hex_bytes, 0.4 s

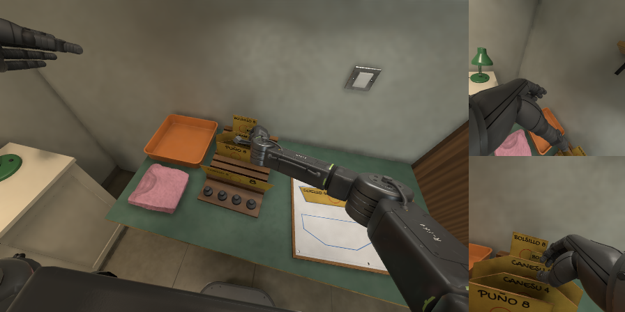R 66 547 527, -30 83 48, 47 -31 83, 14, tips 12 26 104, 20 53 105, 5 53 106, -9 34 56, -18 33 50. L -270 124 317, 55 46 69, 81 -11 -58, 81, tips 13 10 103, 18 -89 104, 3 -89 105, -11 -90 102, -24 -88 86. Base. Camera 1559, 0 79 62, 100 0 0

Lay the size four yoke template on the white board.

7CF7BB9197FA7FA80CD218008008008008008008008008008008008008008008008008057FE800800800000800800800800800800800800800800800800800800800800800800
